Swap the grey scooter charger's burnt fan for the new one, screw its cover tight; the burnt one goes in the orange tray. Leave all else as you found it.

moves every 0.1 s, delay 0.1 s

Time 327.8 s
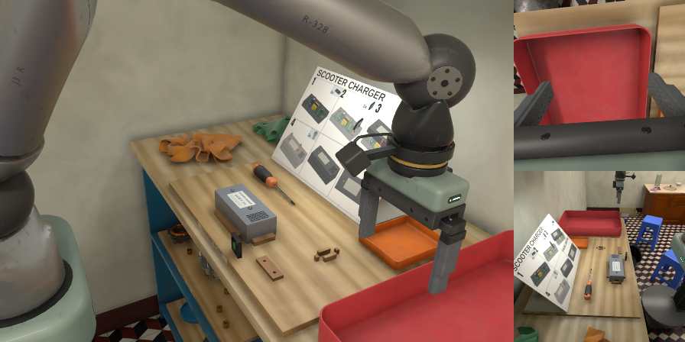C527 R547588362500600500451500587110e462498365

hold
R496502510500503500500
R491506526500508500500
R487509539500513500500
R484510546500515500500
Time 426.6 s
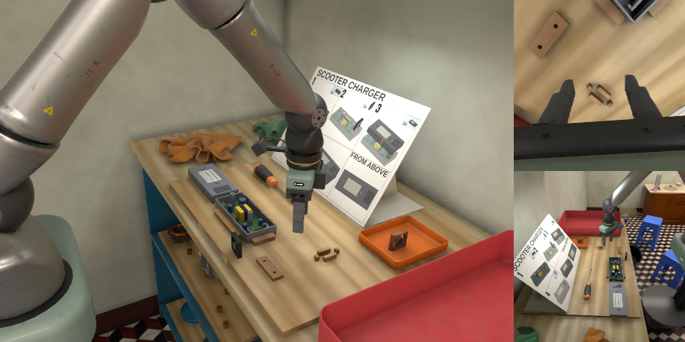C527 R520626440501600501515499599058e468505404

R446500498499475501500
R447500497500475500500
R450501497500477500500
R463507498500483501500
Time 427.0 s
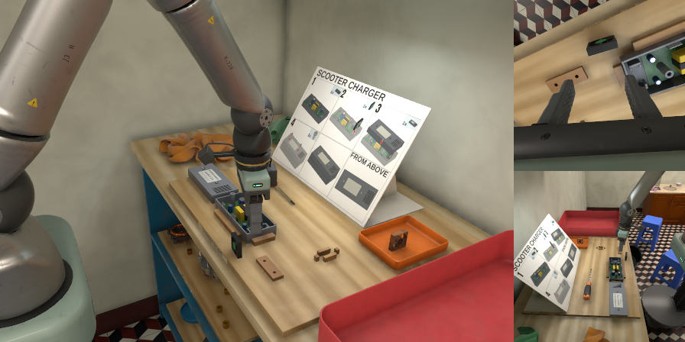C527 R494626438501600500472500596058e455495399

R479513499500490501500
R492510500500496501500
R497503500
R500500500500500500500
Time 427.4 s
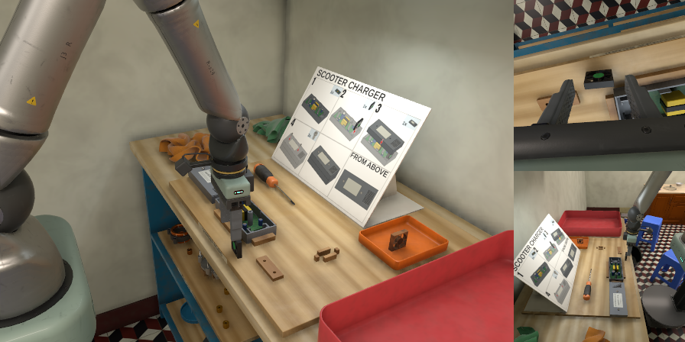C527 R488629438500600500463500593058e455495400

hold
R501501500
R505508501500499500500
R509516502500498500500
R507519502
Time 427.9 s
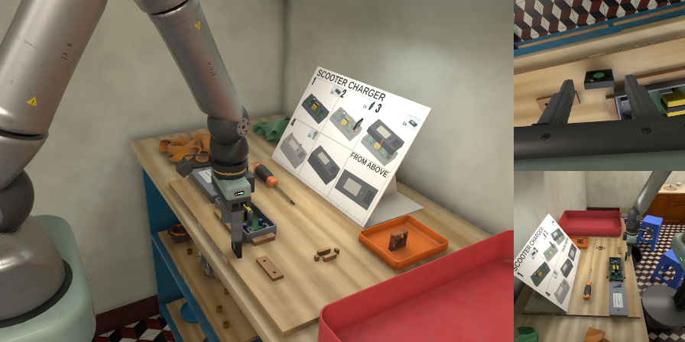C527 R490632438500600500462500592058e458498402

R503517501500499500500
R501510500
hold
hold
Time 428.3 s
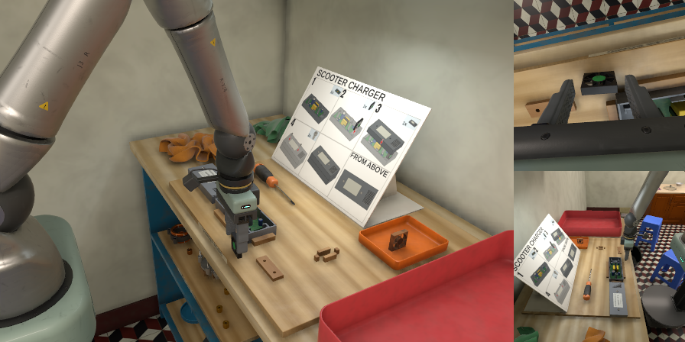C527 R491638438500600500461500592058e462500404

R499500500500500500460
R500500500500500500460
R500500500500500500460
hold
hold
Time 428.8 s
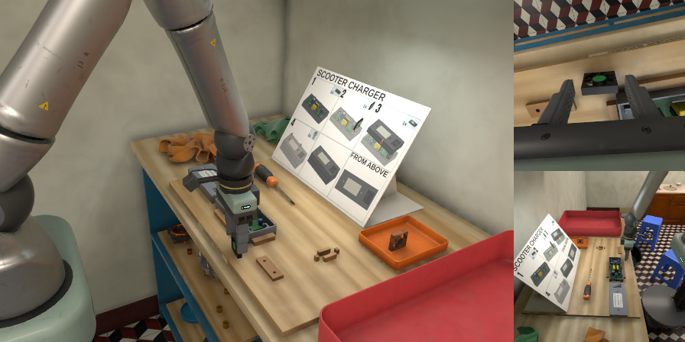C527 R491638438500600500461500592054e462500404

R500500500500500500460
R500500500500500500490
R500500500500500500490
R500500500500500500490
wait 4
R500482500
R501466501500497500500
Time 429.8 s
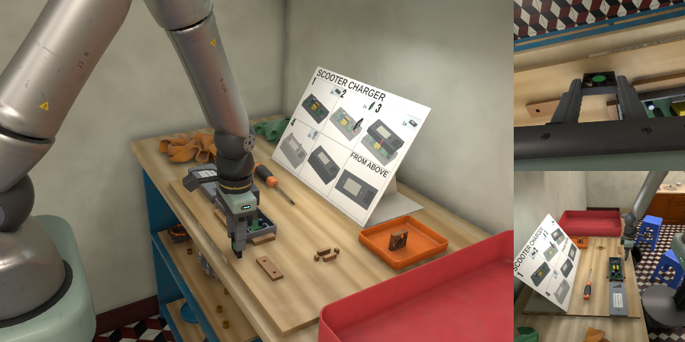C527 R491637438500600500461500592039e460499403

R504466505500483500500
R508476511500467500500
R509487514500459500500
R509495514500458500500
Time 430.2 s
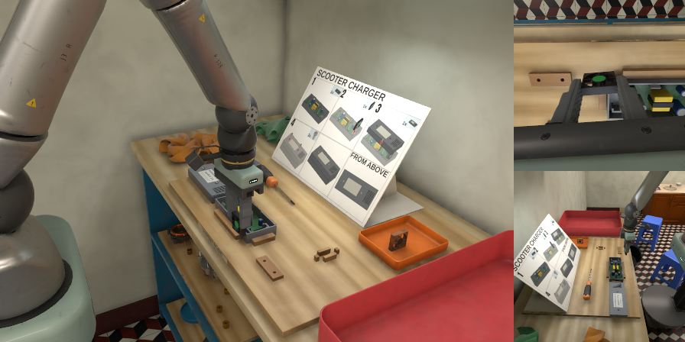C527 R493625441500600500438500578039e456495398

R510499514500458500500
R511500514500457500500
R510500514500457500500e520512494
R510500514500457500500e520512493
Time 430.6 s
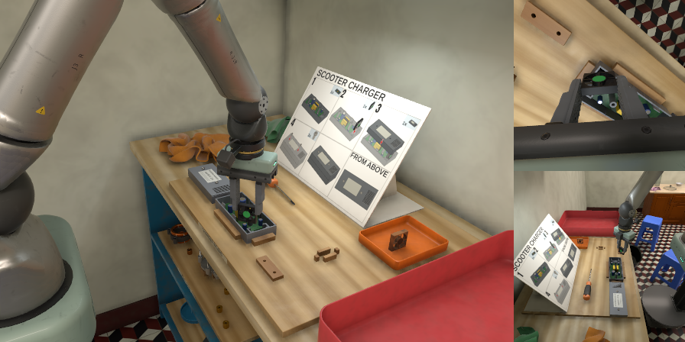C527 R497623447500600500403500524039e462498396

R509501513500459500500e518513495
R508503512500463500500
R506510509500474499500
R503515505501487499500
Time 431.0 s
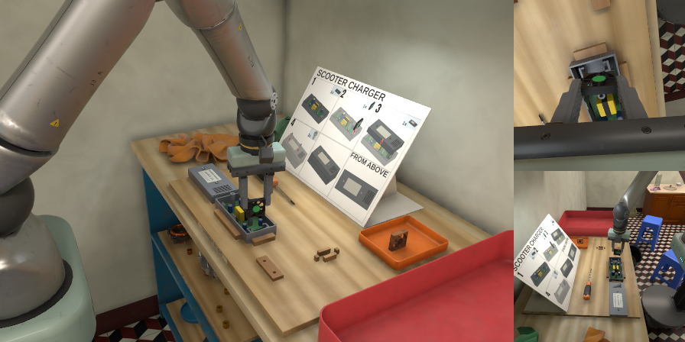C527 R501624453500600500409500458039e472505394

R501511502501495500500
hold
hold
hold
